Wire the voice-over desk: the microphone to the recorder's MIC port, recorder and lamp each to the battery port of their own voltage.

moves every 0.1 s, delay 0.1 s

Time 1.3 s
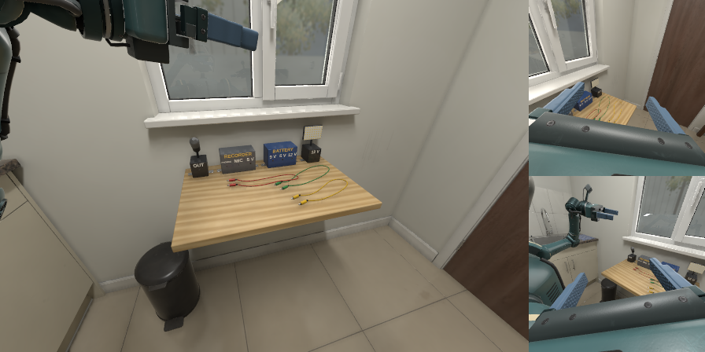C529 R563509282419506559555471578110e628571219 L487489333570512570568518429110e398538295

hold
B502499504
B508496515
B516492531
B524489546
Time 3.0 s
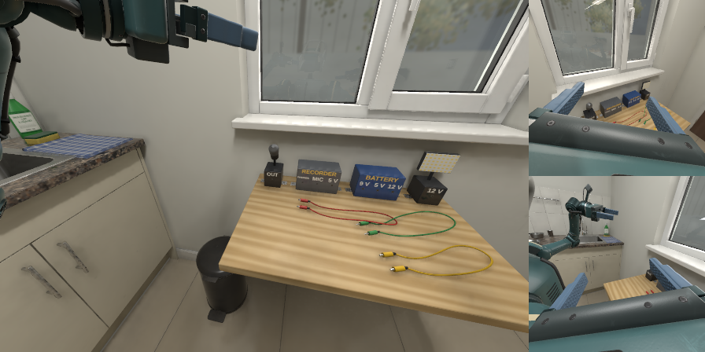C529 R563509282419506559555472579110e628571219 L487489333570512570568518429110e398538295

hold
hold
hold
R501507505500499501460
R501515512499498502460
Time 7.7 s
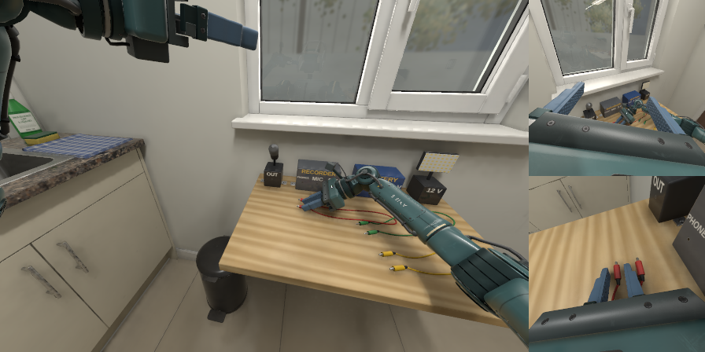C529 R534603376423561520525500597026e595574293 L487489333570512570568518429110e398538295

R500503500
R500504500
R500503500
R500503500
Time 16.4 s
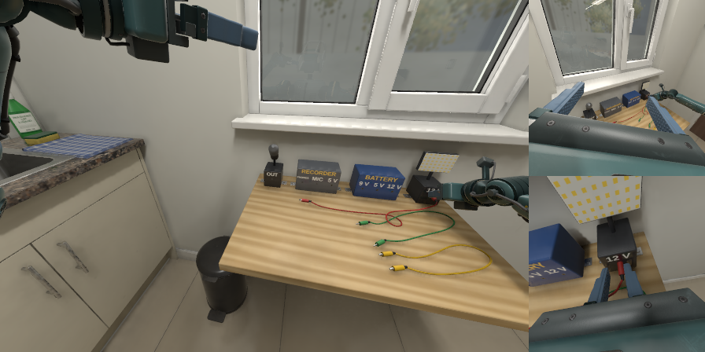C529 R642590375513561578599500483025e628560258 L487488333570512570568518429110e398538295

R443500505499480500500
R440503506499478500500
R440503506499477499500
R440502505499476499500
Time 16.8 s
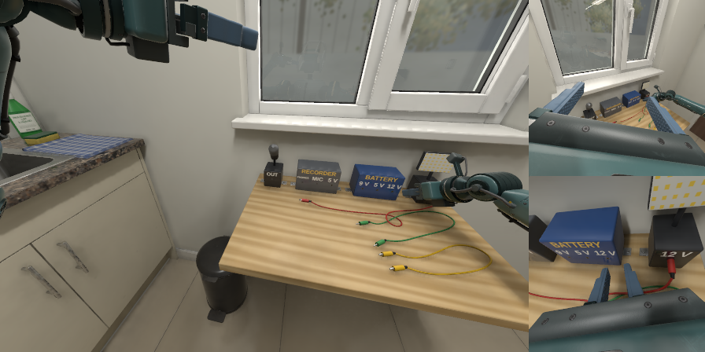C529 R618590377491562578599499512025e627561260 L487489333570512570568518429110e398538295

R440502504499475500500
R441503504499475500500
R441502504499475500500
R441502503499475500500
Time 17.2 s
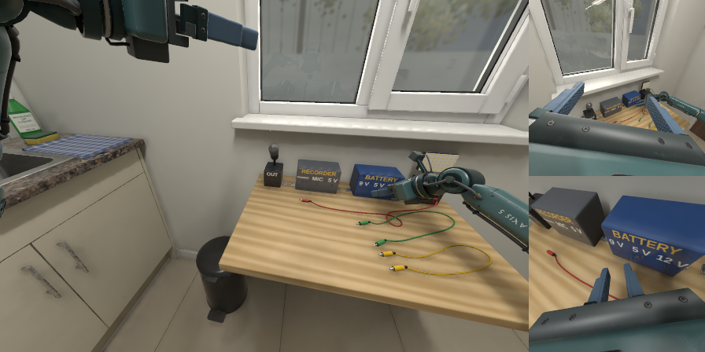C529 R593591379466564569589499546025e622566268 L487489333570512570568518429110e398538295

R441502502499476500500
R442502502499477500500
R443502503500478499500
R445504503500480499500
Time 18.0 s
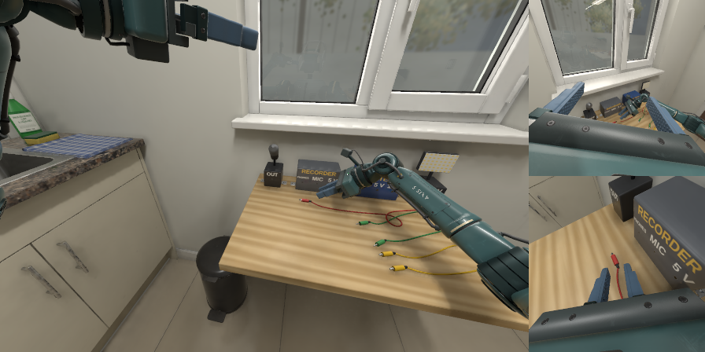C529 R547594382434566535547500588025e601570291 L487489333570512570568518429110e398538295

R497503501
hold
hold
R495505503
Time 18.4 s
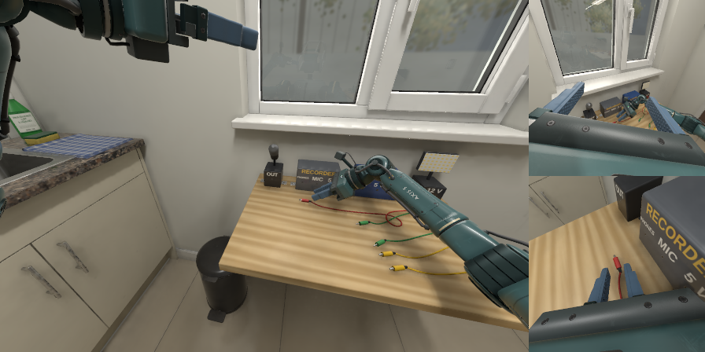C529 R544597383433566533544500590025e598571292 L487489333570512570568518429110e398538295

R490509506500501500500
R487514507
R488516507500502500500
R491515505
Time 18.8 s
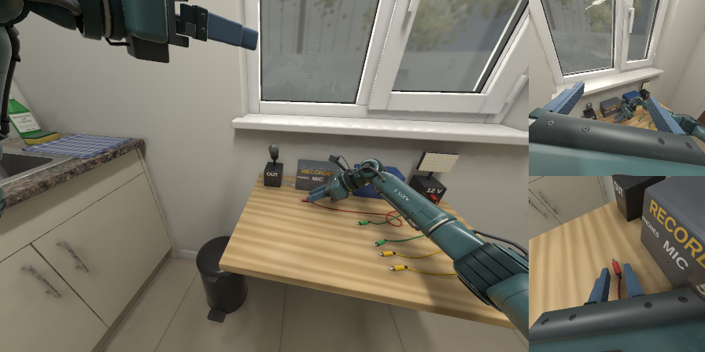C529 R540601385433566534545500590025e595572294 L487489333570512570568518429110e398538295

R495511503
hold
hold
hold
R500503500499500500475
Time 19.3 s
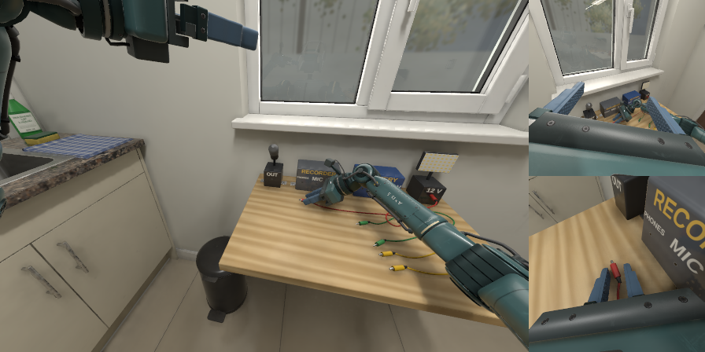C529 R538604386433566535546499589025e593573295 L487489333570512570568518429110e398538295

hold
hold
hold
hold
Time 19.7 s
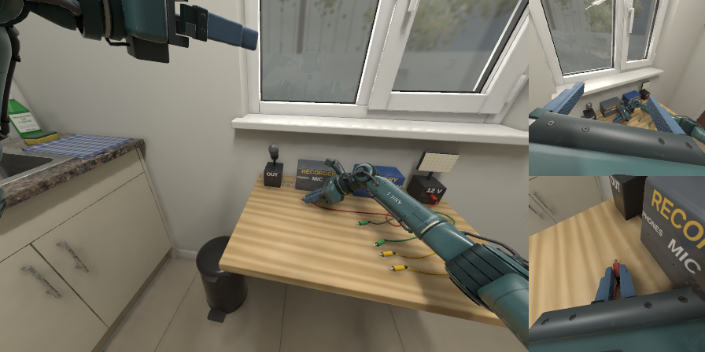C529 R539604386433566535546499589011e593573295 L487489333570512570568518429110e398538295

hold
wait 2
R499495499
R503487498499501500500
R518481497500508500500
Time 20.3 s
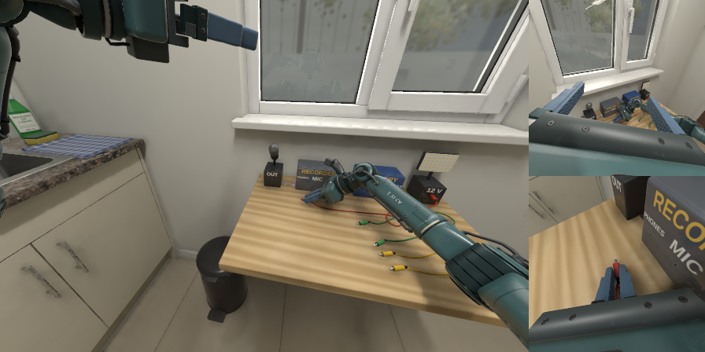C529 R538603386433566534546500589010e593573295 L487489333570512570568518429110e398538295

R534482495500515499500
R546489493500521500500
R550495492500525500500
R550498492500526500500
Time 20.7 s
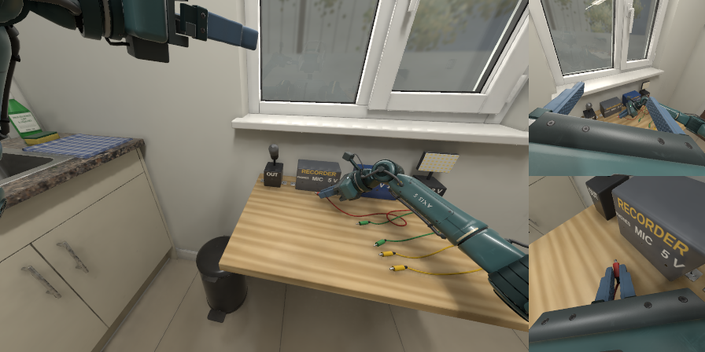C529 R554597384444566550566500575010e604571287 L487488333570512570568518429110e398538295

R549498493500526500500
R548499493499526500500
R548498492499527500500
R548498492500527500500
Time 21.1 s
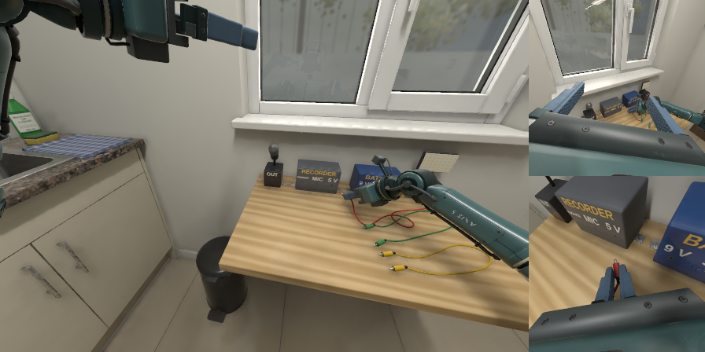C529 R574596380466566567589500545010e617569274 L487489333570512570568518429110e398538295

R548498491500527500500
R550498490500527500500
R552498489500526500500
R552498490500524500500
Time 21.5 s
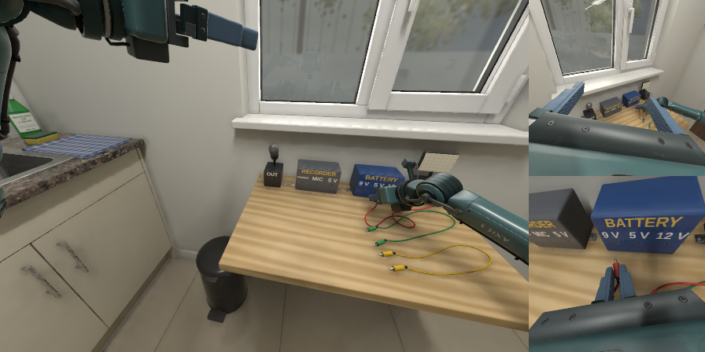C529 R595594376495566575600500507010e624565265 L487489333570512570568518429110e398538295

R548500492500522500500
R533503500500515500500
R517506508499508500500
R506505508
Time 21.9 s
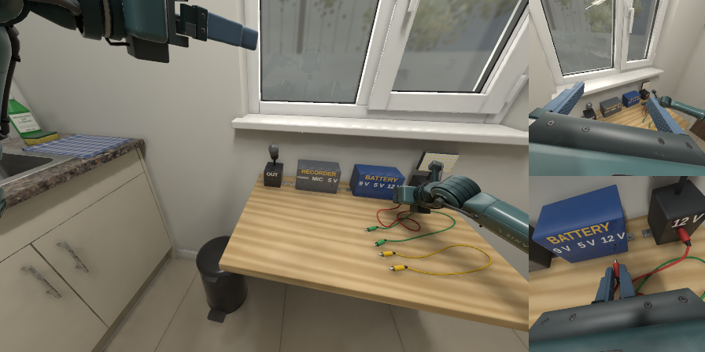C529 R612595374514566574598500481010e626564261 L487489333570512570568518429110e398538295

R502502503500501500500
hold
hold
R499500501
R500500502
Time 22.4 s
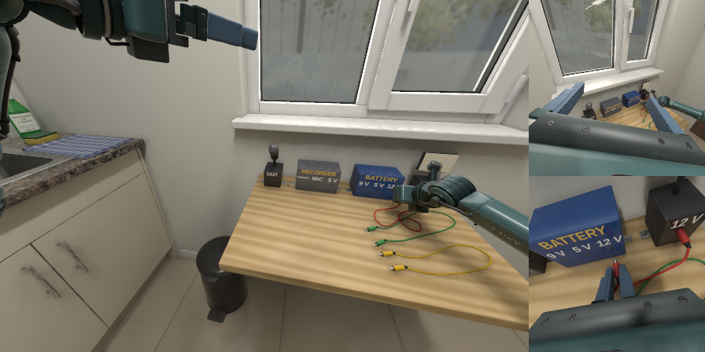C529 R613596375516566574598500479010e625565263 L487489333570512570568518429110e398538295

R501499504
R501499505
R500499506
R501499506
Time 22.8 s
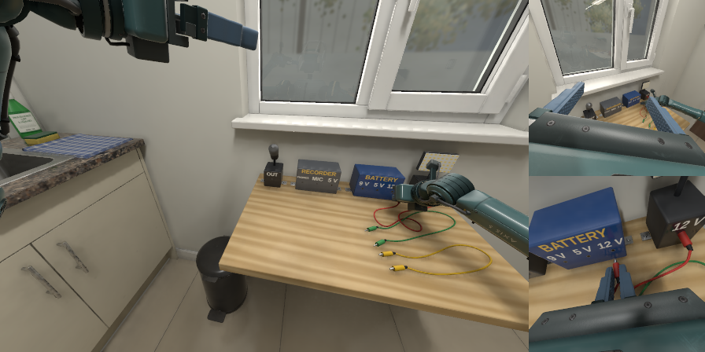C529 R614595377515566574598500479010e624565264 L487489333570512570568518429110e398538295

R501499505500499500500
R500499505
R500499505
R501499505
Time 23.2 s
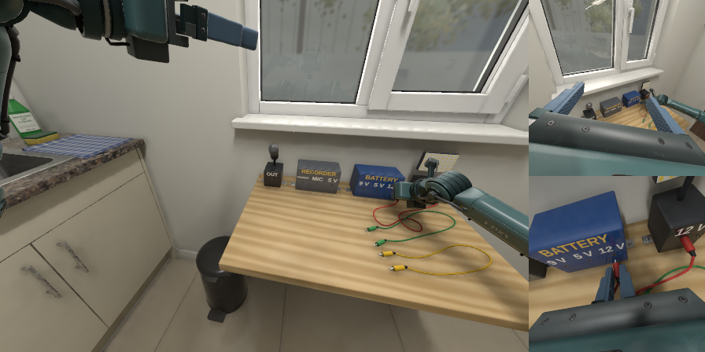C529 R614595380515566574598500480010e623566267 L487489333570512570568518429110e398538295

R502499505
R501500505
R500500505
R501500505501500500500
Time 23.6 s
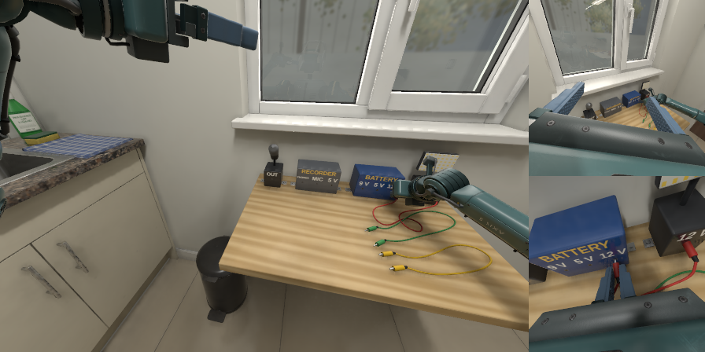C529 R614595382515566574598500480010e622566268 L487489333570512570568518429110e398538295

R501499506
R501499508
R501499509
R501499510
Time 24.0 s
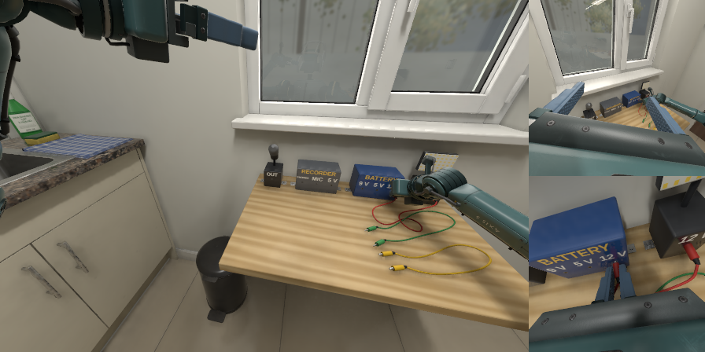C529 R615595383515566573598500480010e621567270 L487488333570511570568518429110e398538295

R501499511
hold
hold
hold
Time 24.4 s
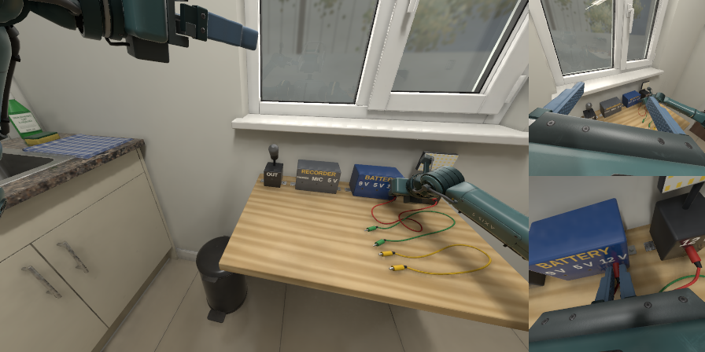C529 R615595384515567573598500480010e620567271 L487488333570511570568518429110e398538295

R501500505
R501500502
R500500500
R500501499
hold
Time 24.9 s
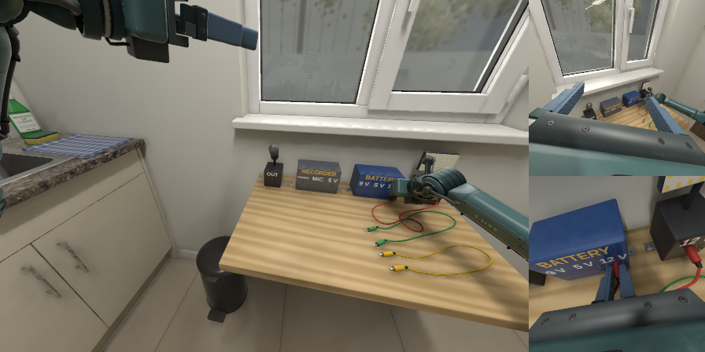C529 R615595384515565574598500480010e621567270 L487489333570512570568518429110e398538295

hold
R500501500499500500515
hold
hold
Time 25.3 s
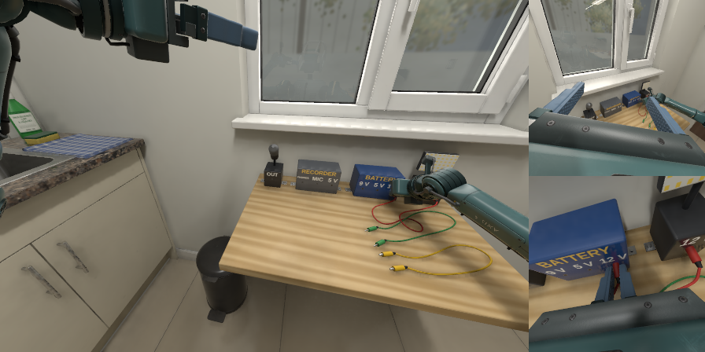C529 R615595384515566574598500480020e621567270 L487489333570512570568518429110e398538295

hold
hold
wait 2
R499492496
R498485491500498500500
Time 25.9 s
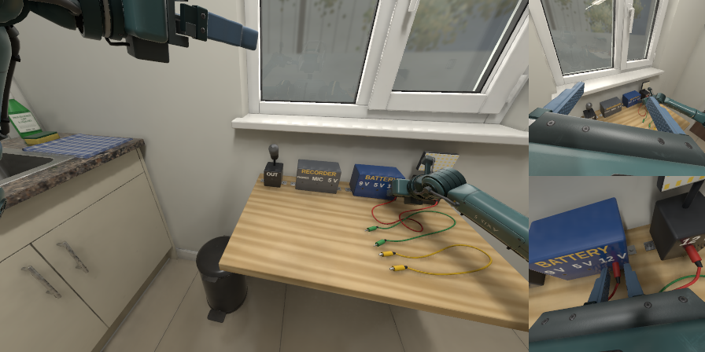C529 R615595383515566574598500480025e621566269 L487489333570512570568518429110e398538295

R494485487500490500500
R490490486500482500500
R487496485500476500500
R486499485500474500500
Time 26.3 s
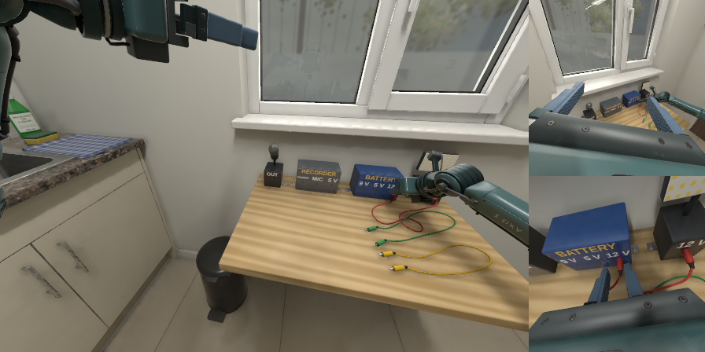C529 R612589378502566575600500498025e626562263 L487489333570512570568518429110e398538295

R486501485500473500500
R486502485500473500500
R486502486500473500500
R487502486500473500500
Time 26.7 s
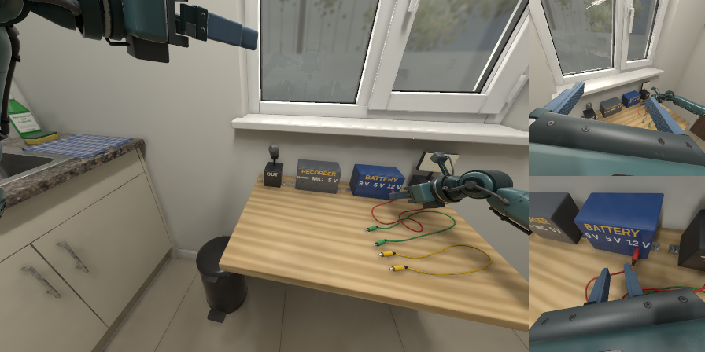C529 R606590372474566570593500536025e628561259 L487489333570512570568518429110e398538295

R486502485500473500500
R487501484501473500500
R488501484501473500500
R488502484500473500500
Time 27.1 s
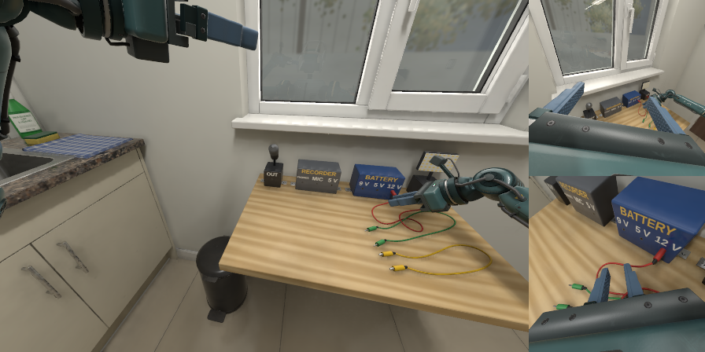C529 R602591366452567557576499565025e627562260 L487489333570512570568518429110e398538295

R488502484500473500500
R489502483500473499500
R490503482500474499500
R489505483500474500500
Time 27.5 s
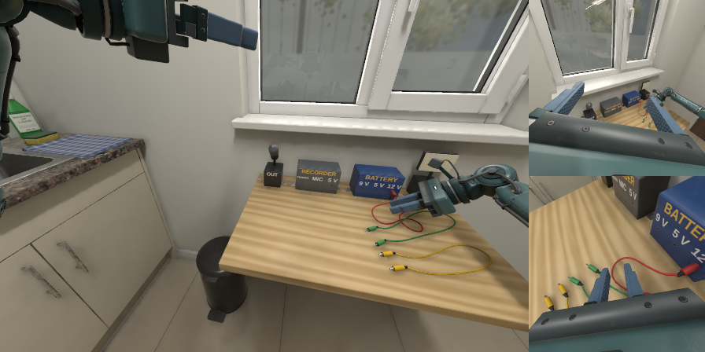C529 R596592358432567531541499591025e622565269 L487489333570512570568518429110e398538295

R489507486500475500500
R489509489500477500500
R491509492500482499500
R494507496500487499500
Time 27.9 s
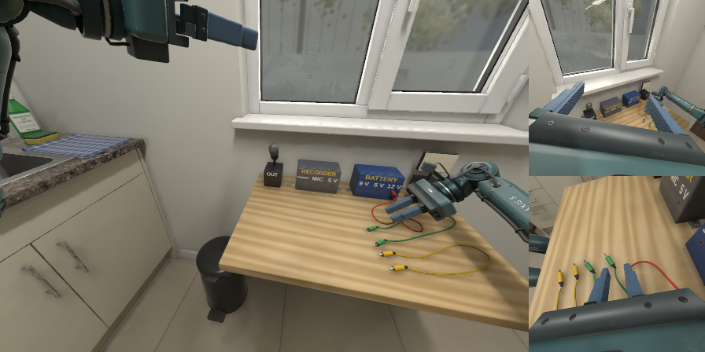C529 R592595353426567508510500599025e618565275 L487489333570512570568518429110e398538295

R497504499
hold
hold
R494504499500498500500
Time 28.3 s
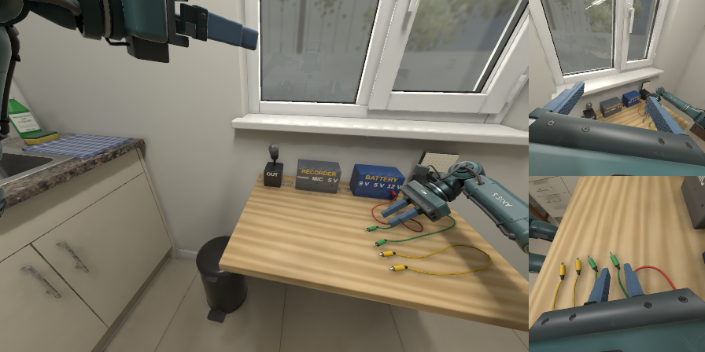C529 R590597352426568499498500600025e615565279 L487489333570512570568518429110e398538295

R487509499500497500500
R481514499499496500500
R482516498500497500500
R487514499500498500500
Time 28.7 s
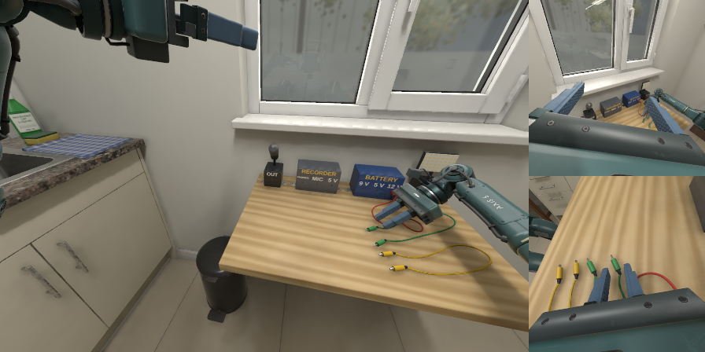C529 R586600351426568496494500600025e614567280 L487489333570512570568518429110e398538295

R494511499
R498506500
hold
R500502500
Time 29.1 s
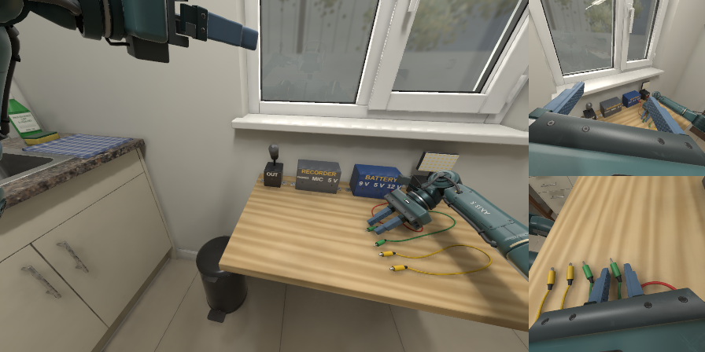C529 R582604351426568495493500600025e613569280 L487489333570512570568518429110e398538295

R500502500500500500474
hold
hold
hold
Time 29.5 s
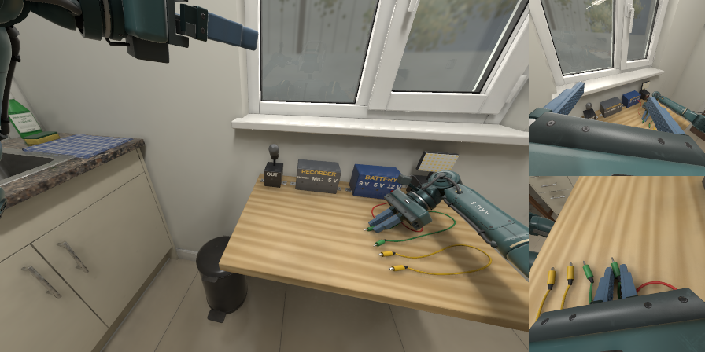C529 R582604351426567494492500600011e613569280 L487489333570512570568518429110e398538295

hold
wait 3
R499493501
R497484502500502499500
R491480508500510500500
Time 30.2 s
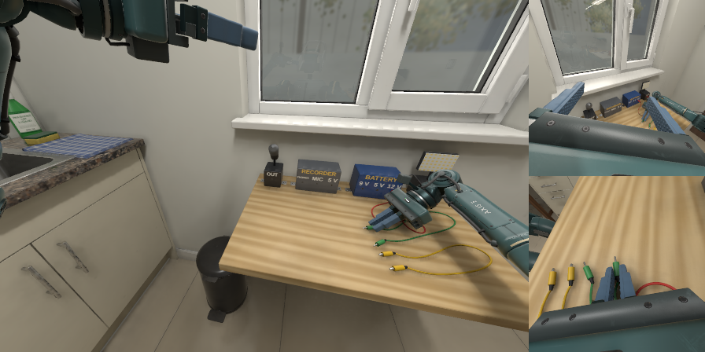C529 R582602351426568495493500600010e613569280 L487489333570512570568518429110e398538295

R484484515500519500500
R480491519500525500500
R479496520500528500500
R480498519499528500500e510500485
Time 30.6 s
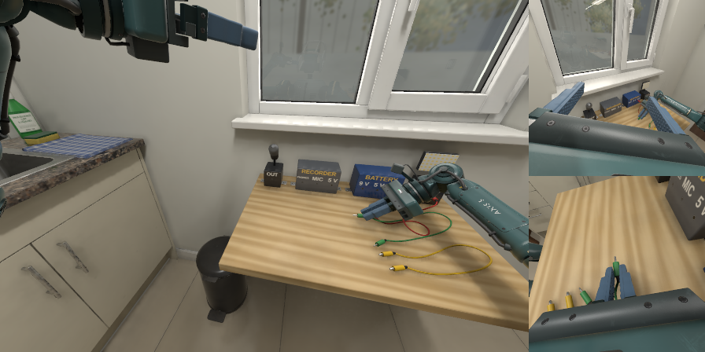C529 R575597358428568516522500598010e616569276 L487489333570512570568518429110e398538295

R481499519499528500500
R483499518500528500500
R484499517500528500500
R485499517500528500500
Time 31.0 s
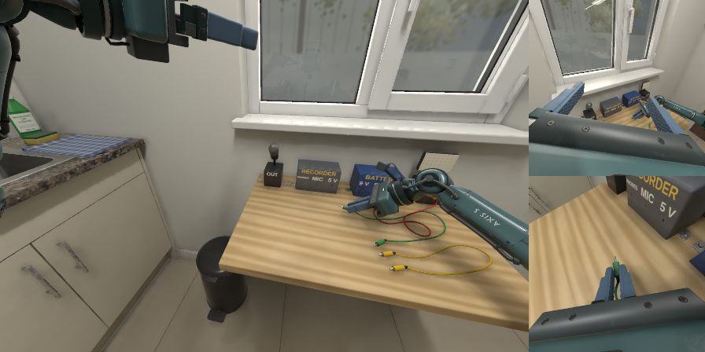C529 R567596366441568543559500581010e619569271 L487488333570512570568518429110e398538295

R484499517500528500500
R485499517500528500500
R486498516500529500500
R486498516500529500500
